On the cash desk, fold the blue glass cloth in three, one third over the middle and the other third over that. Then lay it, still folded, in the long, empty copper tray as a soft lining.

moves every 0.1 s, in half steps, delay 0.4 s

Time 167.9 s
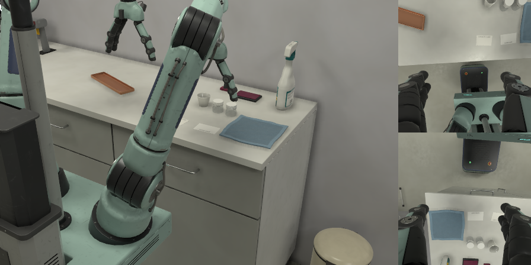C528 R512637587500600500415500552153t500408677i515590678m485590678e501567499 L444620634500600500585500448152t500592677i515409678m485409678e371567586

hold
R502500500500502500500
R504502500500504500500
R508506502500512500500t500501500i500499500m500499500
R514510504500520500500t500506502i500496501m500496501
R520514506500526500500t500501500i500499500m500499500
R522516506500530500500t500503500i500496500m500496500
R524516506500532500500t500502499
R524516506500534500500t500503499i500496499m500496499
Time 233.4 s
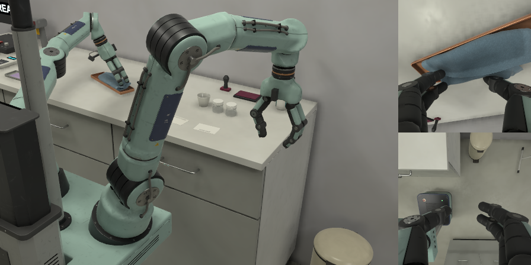C528 R559646527500600500583500444058t500459677i515539678m485539678e490565470 L416683733541591503466512593082t500553677i515448678m485449678e367637646

L494500506504496498500t500507500i500493501m500495500
L496500506504494500500t500504500i500496500m500498500
L494500506t500507500i500494500m500495500
L496500506504496500500t500504500i500497500m500497500
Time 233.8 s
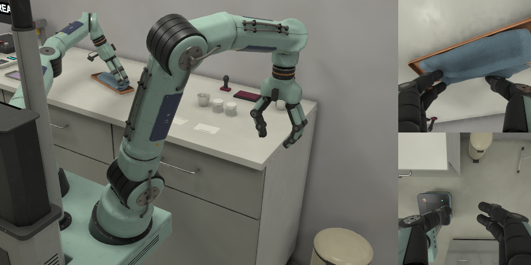C528 R558646526500600500583500444058t500459677i515539678m485539678e490565470 L415683734541591506462511592091t500558677i515443678m485446678e364636646

L496500504504494500500t500506499i500494500m500494500
L494498504t500502500i500497500m500498500
L494500506502496500500i500495500m500495500
L498500506504496500500t500497500i500498499m500498500
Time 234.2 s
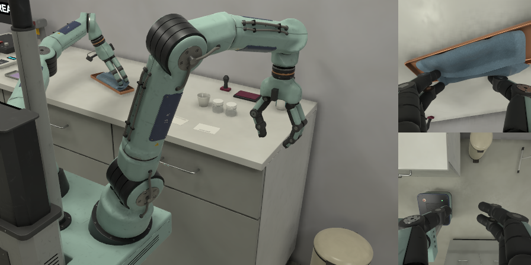C528 R558646526500600500583500444058t500459677i515539678m485539678e490565470 L414683735541591509459510591102t500564677i515437678m485442678e360636645

L496500504504496500500t500501500i500496499m500495500
L494498504504496500500t500499500i500499500m500498500
L494498506504496502500t500504500i500496500m500495500
L494498506504496502500t500501500i500500501m500499500
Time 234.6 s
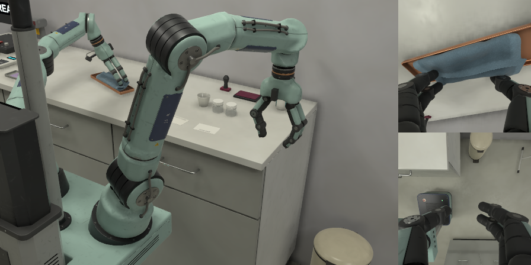C528 R558646527500600500583500444058t500459677i515539678m485539678e490565470 L413683736540591511456508590111t500568676i515432678m485438678e357635645

L496500504502496500500t500504500i500498500m500496500
L496500502502496500500t500506500i500495500m500493500
Lt500510500i500491500m500490500
L498500502t500511500i500488500m500489500
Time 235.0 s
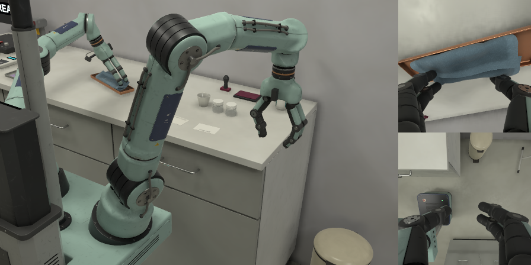C528 R558646527500600500583500444058t500459677i515539678m485539678e490565470 L412683737539591515454506588114t500568677i515428677m485434678e354634644

Li500490500
hold
hold
Li500501500
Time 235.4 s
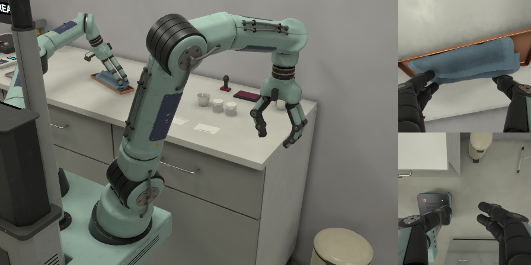C528 R558646527500600500583500444058t500459677i515539678m485539678e490565470 L411682738539591517452504587127t500574677i515423678m485427678e352634644

Li500503500
L500498500i500504500
L500492500t500498500i500502501m500501500
L502482500500500500500t500494501i500504502m500504501
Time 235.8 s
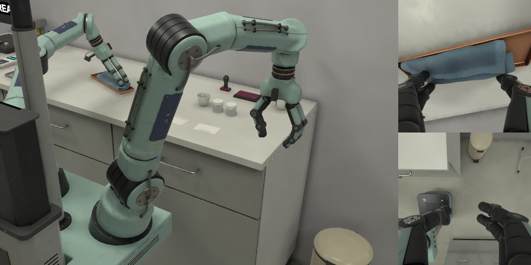C528 R558646527500600500583500444058t500459677i515539678m485539678e490565470 L411682738539591517452504587143t500582677i515413678m485419678e352634644

L502472500498502498500t500490502i500507503m500507502
L504470502498500498500t500490503i500508503m500508502
L506472502t500493501
L506482502500494500500t500508498i500495498m500496498
L508490504500490500500t500507498i500497498m500496498
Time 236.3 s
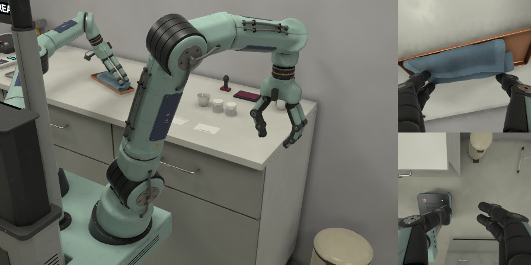C528 R558646527500600500583500444058t500459677i515539678m485539678e490565470 L411681738539591517452504587140t500580677i515416678m485420678e353633644

L508496506500488500500t500504498i500498497m500498498
L510496506500488500500t500498499i500502499m500502499
L510498506502488500500t500496500i500503500m500504500
L510498506502488500500t500497500i500505500m500503500e494504502
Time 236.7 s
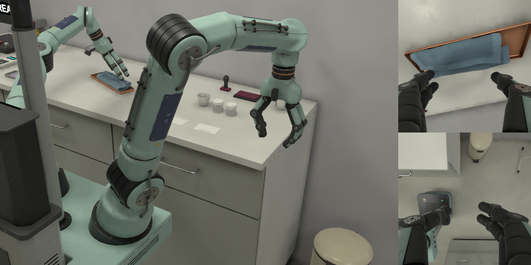C528 R558646527500600500583500444058t500459677i515539678m485539678e490565470 L412675738540590516451506587125t500572679i515422681m485427680e357631644

L508498506500488500500t500497500m500504500
L510500506500488500500i500504500m500504500
L510500506502488500500i500504500m500505500
L510498506502488498500t500498500i500504500m500504500
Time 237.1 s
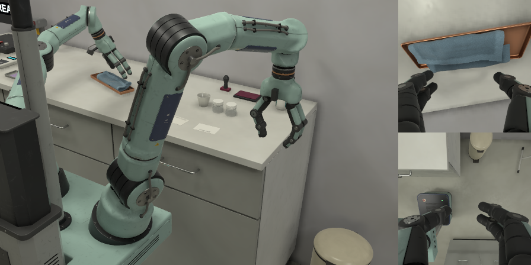C528 R558646527500600500583500444058t500459677i515539678m485539678e490565470 L414675739538590520443505582129t500576677i515421678m485426678e357630644

L508498506502488498500t500498500i500504500m500504500
L508498504500488500500t500497500i500504500m500504500
L506498502500492500500t500497500i500504500
L504498504500494500500t500497500i500504500
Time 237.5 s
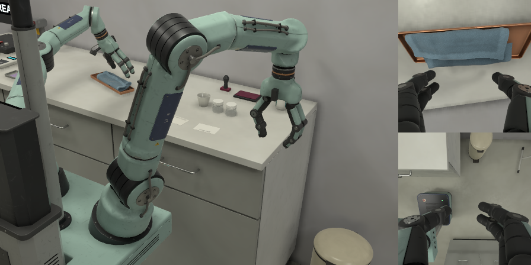C528 R558646527500600500583500444058t500459677i515539678m485539678e490565470 L416675741536590524436505577122t500573677i515427678m485430678e358631644

Lt500497500i500504500
L502500500t500500501i500501500m500502500
Lt500496500i500503500m500504500
Lt500499500i500501500m500499500
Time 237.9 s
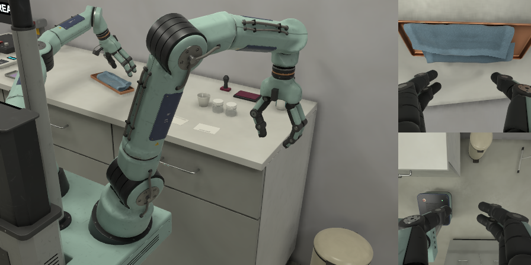C528 R558646527500600500583500444058t500459677i515539678m485539678e490565470 L417674742534590527430505571114t500570677i515431678m485435678e358630644

Lt500498500i500502500m500501500
Lm500499500
L500502500t500499500i500502500m500503500
L502504498500498500500t500500499i500501500m500501500
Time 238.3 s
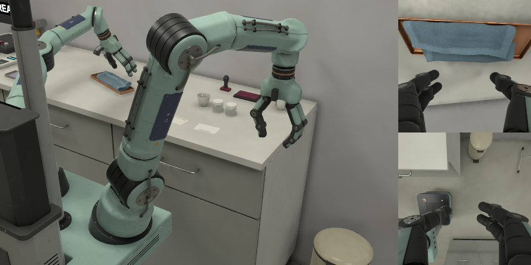C528 R558646527500600500583500444058t500459677i515539678m485539678e490565470 L418674742534590527429505570110t500568677i515434678m485437678e358630644

L504506494t500497500i500503500m500503500
L504504494500496500500t500495500i500505500m500503500
L504506494m500504500
L504506494500496500500i500505500m500505500
L504506494t500498500i500505500
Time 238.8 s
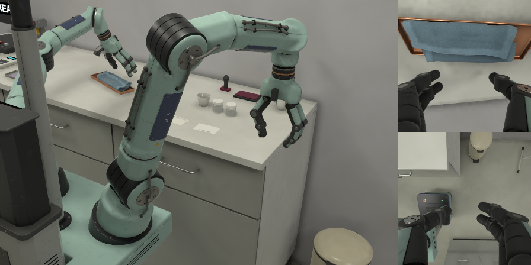C528 R558646527500600500583500444058t500459677i515539678m485539678e490565470 L418675742534590528429505570106t500566677i515436678m485438678e358630644

L506506494500498498500t500498500i500505500m500505500
L504508494500496498500t500497500i500505500m500504500
L504508494t500497500i500505500m500505500
L504508494500498500500t500496500i500505500m500504500
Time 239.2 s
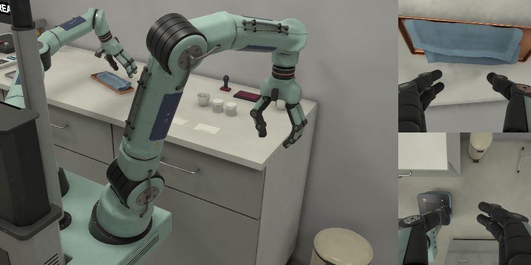C528 R558646527500600500583500444058t500459677i515539678m485539678e490565470 L419676741533590529427505568097t500561677i515442678m485442678e355630643

L506512492500498500500i500504500m500504500
L502518494t500496500i500503500m500504500
L500518492t500496500i500502500
L496518492t500496500
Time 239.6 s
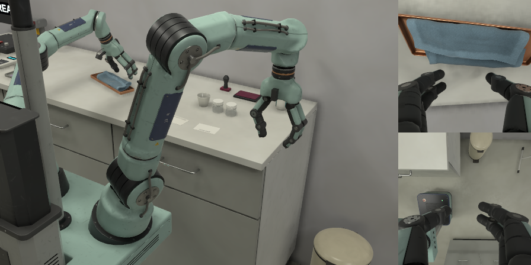C528 R558646527500600500583500444058t500459677i515539678m485539678e490565470 L420678740533590530425506566088t500558677i515447678m485447678e353630643

L494510490500502500500t500500499
L490502490500504500500t500497500i500504500m500504500
L488496492498504500500t500498500i500501500m500500501
L488494492498504500500t500497500i500502500m500502500
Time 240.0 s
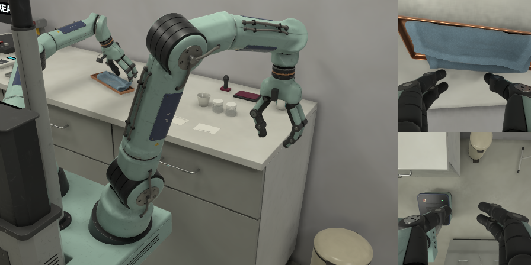C528 R558646527500600500583500444058t500459677i515539678m485539678e490565470 L420681738533590530425505566080t500554677i515451678m485451678e351631643

L490492492t500493500i500505500m500505500
L492492494
L494496496
L498500498t500497500i500503500m500504500e494508500
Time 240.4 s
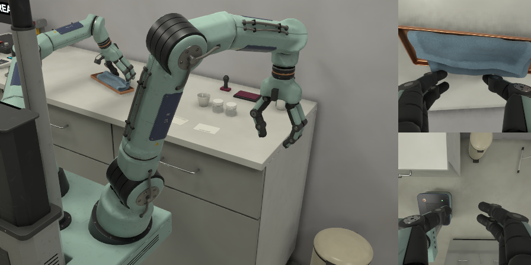C528 R558646527500600500583500444058t500459677i515539678m485539678e490565470 L418682736533590529426506567076t500551677i515453678m485453678e347631642

Li500503500
hold
Lt500499500i500502500m500502500
Lt500499500i500502500
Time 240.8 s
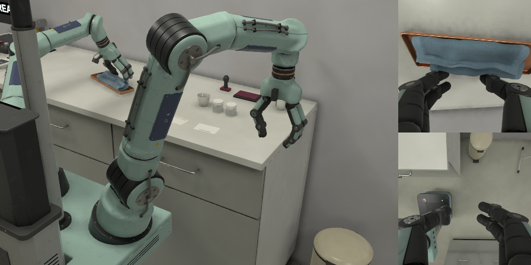C528 R558646527500600500583500444058t500459677i515539678m485539678e490565470 L417680735533590528427506568066t500545677i515457678m485457678e345630642

hold
L500498500i500500499m500499500
L500496500500500498500i500499500m500499500
L498496498t500502500i500496500m500496500
L496494498498498498500t500499500i500499500m500498500
L496492498t500501500i500499500
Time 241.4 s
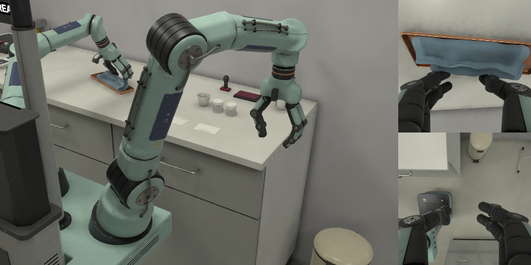C528 R558646527500600500583500444058t500459677i515539678m485539678e490565470 L417681735533590528427506568061t500543677i515460678m485460678e345631642

L496492498498498500500t500499500i500501500m500501500
L494494496
L492496494
L490500492
